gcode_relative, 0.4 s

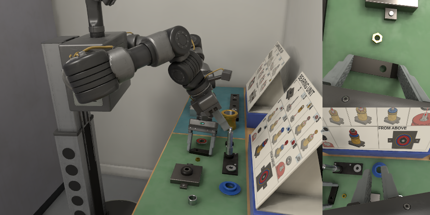R 550 -400 244, 54 8 -84, 14 -99 0, 19. L 482 -167 16, -13 -46 -88, -96 28 0, 80. Base. Camera 474 -1168 608, -13 92 -37, 99 13 -4

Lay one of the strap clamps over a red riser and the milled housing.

T2 G91 G1 X2.8 Y7.1 Z27.8 A0.0 B-0.2 C1.5 S70.7
